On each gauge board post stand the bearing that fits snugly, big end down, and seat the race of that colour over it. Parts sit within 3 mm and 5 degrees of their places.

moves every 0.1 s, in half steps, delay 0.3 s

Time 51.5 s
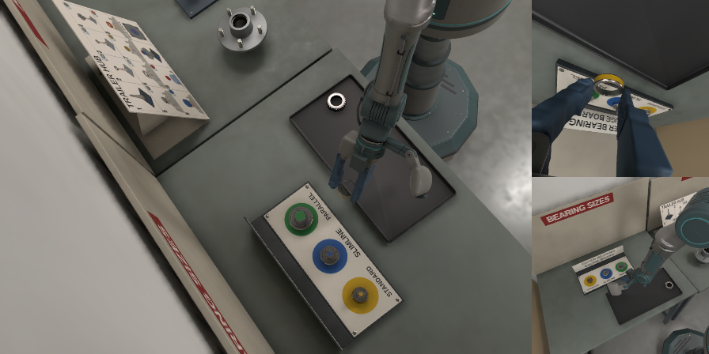C571 R511798330475582448580487442042e542655394

R510490395499492499500
R508494397497492500500
R512496397497492500500
R513496397497494500500
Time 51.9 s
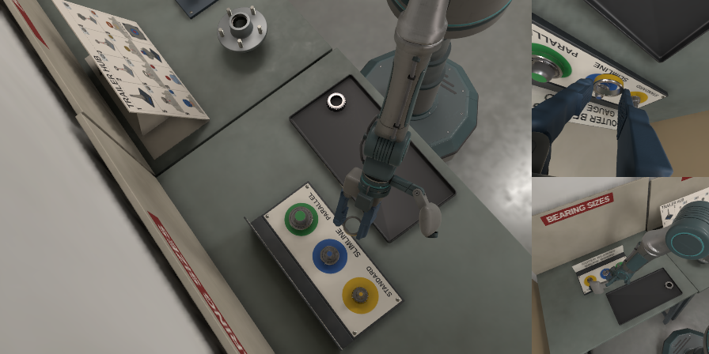C571 R513795304479582447584487447042e546661389

R511496403499494501500
R510498412499494501500
R508500438497496500500
R505502463
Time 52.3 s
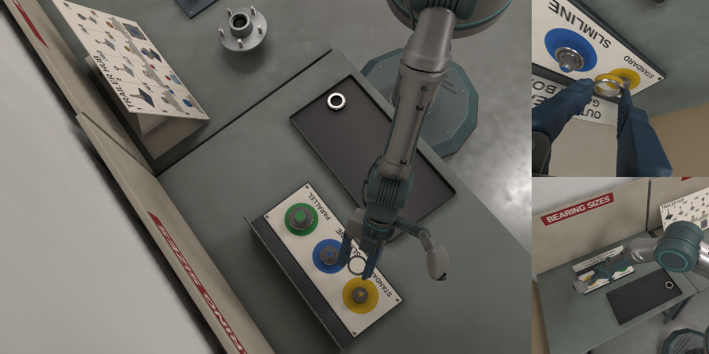C571 R515795282482582445586487451042e548674384

R501500486
R500496497
hold
hold
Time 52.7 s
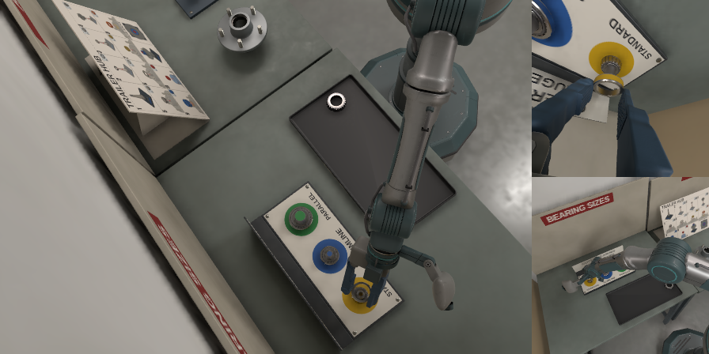C571 R516796269483582445588487453042e550687380

hold
hold
R500496506
R498496507
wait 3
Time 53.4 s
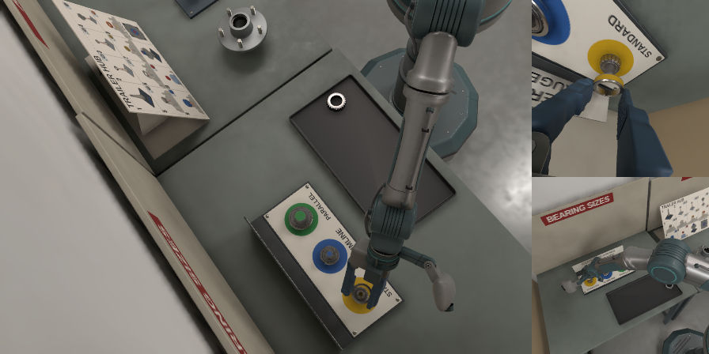C571 R516796269483581444588487453042e550688380

R500514503
R500530503
R500538503
R500530503
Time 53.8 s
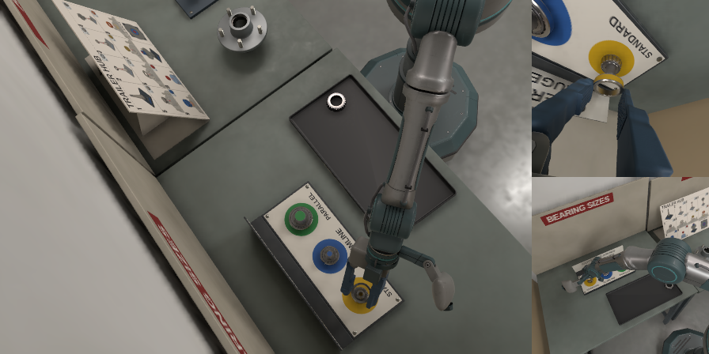C571 R516796269483581444588487453042e550687380

R500524506
R500518506
R500514503
R500512503500500500510
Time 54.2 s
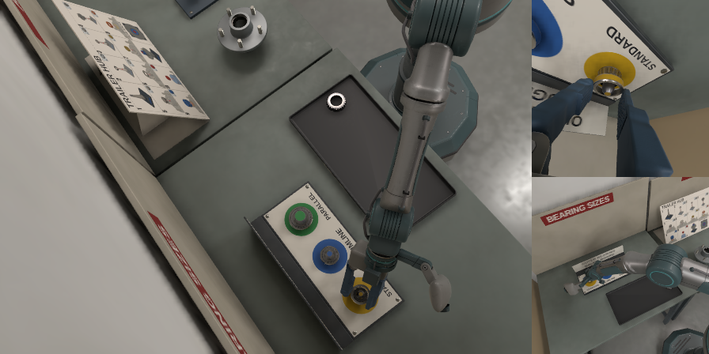C571 R516804269483581445588487453042e550694379

R500506503500500500509
hold
hold
R500496506
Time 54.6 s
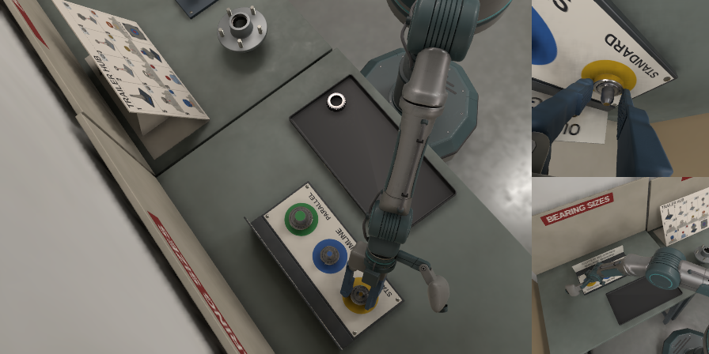C571 R516808269483581444588487453043e550698379

R501496504
R503494503
hold
hold
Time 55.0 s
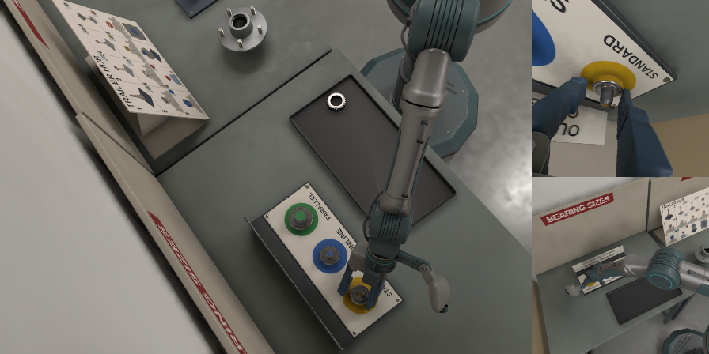C571 R516808269483581444587487453052e550699379

hold
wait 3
R501494504
hold
hold
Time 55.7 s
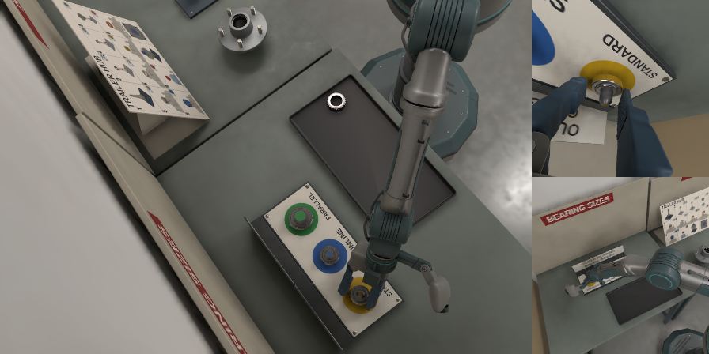C571 R516808269483581445587487453052e550698379

hold
R500478503
R500454506500500500503
R501426516
